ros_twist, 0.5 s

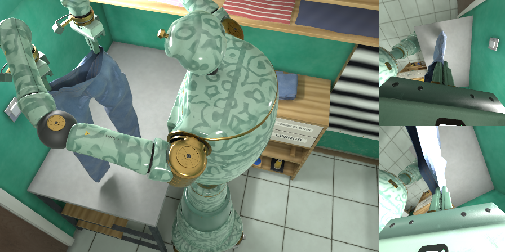R 441 -103 757, 0 0 -100, 93 -36 0, 3. L 519 91 755, 0 0 -100, 93 -37 0, 2. Base. Camera -107 565 1501, 17 -51 -84, -96 -28 -2

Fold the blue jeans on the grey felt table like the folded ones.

right_twist: {linear: {x: -0.073, y: 0.052, z: -0.015}, angular: {x: 0.01, y: -0.01, z: -0.44}}
right_gripper: {position: 0.000}
left_twist: {linear: {x: 0.011, y: 0.010, z: -0.016}, angular: {x: 0.00, y: 0.00, z: -0.45}}
left_gripper: {position: 0.002}
cmd_vel: {linear: {x: 0.000, y: 0.000}, angular: {z: 0.000}}
